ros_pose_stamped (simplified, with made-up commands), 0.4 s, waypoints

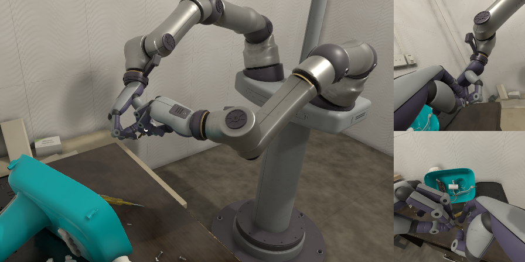R 741 68 859, -8 65 -76, 99 -4 -14, 0, tips 18 35 113, 25 67 114, 5 36 98, -11 31 88. L 733 86 899, 16 -66 -73, -45 61 -66, 1, tips 17 -42 137, 23 -59 138, 6 -61 138, -11 -28 78. Camera 1171 747 1340, -58 -65 -49, -76 65 5
right_pose: {position: {x: 0.7412, y: 0.0680, z: 0.8589}, orientation: {x: -0.692, y: -0.632, z: -0.204, w: 0.284}}
right_gripper: {position: 0.0002}
right_thumb: {thumb_x: 0.0176, thumb_y: 0.0348, thumb_z: 0.1127}
right_index: {index_x: 0.0245, index_y: 0.0669, index_z: 0.1143}
right_middle: {middle_x: 0.0055, middle_y: 0.0360, middle_z: 0.0983}
right_ring: {ring_x: -0.0109, ring_y: 0.0307, ring_z: 0.0882}
left_pose: {position: {x: 0.7326, y: 0.0861, z: 0.8995}, orientation: {x: 0.245, y: -0.897, z: 0.368, w: 0.009}}
left_gripper: {position: 0.0013}
left_thumb: {thumb_x: 0.0170, thumb_y: -0.0423, thumb_z: 0.1372}
left_index: {index_x: 0.0231, index_y: -0.0591, index_z: 0.1379}
left_middle: {middle_x: 0.0055, middle_y: -0.0611, middle_z: 0.1380}
left_ring: {ring_x: -0.0109, ring_y: -0.0282, ring_z: 0.0779}

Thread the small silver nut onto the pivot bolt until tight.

right_pose: {position: {x: 0.7424, y: 0.0705, z: 0.8554}, orientation: {x: -0.715, y: -0.600, z: -0.188, w: 0.306}}
right_gripper: {position: 0.0000}
right_thumb: {thumb_x: 0.0175, thumb_y: 0.0343, thumb_z: 0.1127}
right_index: {index_x: 0.0247, index_y: 0.0670, index_z: 0.1142}
right_middle: {middle_x: 0.0055, middle_y: 0.0361, middle_z: 0.0984}
right_ring: {ring_x: -0.0109, ring_y: 0.0306, ring_z: 0.0875}
left_gripper: {position: 0.0002}
left_thumb: {thumb_x: 0.0152, thumb_y: -0.0471, thumb_z: 0.1355}
left_index: {index_x: 0.0231, index_y: -0.0587, index_z: 0.1378}
left_middle: {middle_x: 0.0055, middle_y: -0.0577, middle_z: 0.1367}
left_ring: {ring_x: -0.0109, ring_y: -0.0282, ring_z: 0.0769}
